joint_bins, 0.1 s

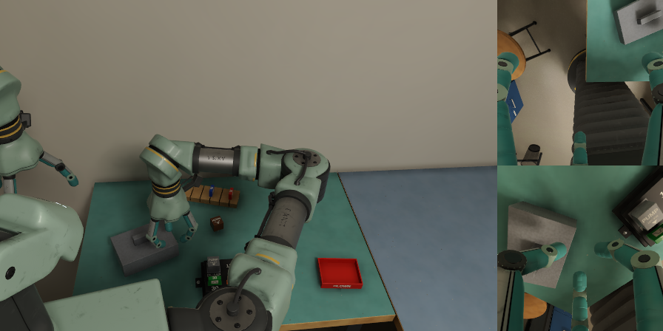R joints 85 43 -88 113 -129 111 32, 450 -192 100, -2 0 -100, -100 -5 2, 39, tips 0 -27 146, 24 13 146, -24 13 146. L joints 108 23 -84 101 -114 124 -33, 449 66 293, 0 0 -100, 33 -95 1, 142, tips 0 82 147, 71 -41 147, -71 -41 147. Torso joints 358. Camera -220 -122 903, 71 -26 -66, -30 -95 6

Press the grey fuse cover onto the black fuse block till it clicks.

128 119 127 118 129 125 120 70 128 128 128 128 128 128 128 128 128 128 128 128 128 128 128 128 255 128 128 128 128 128 128 128 128 128 128
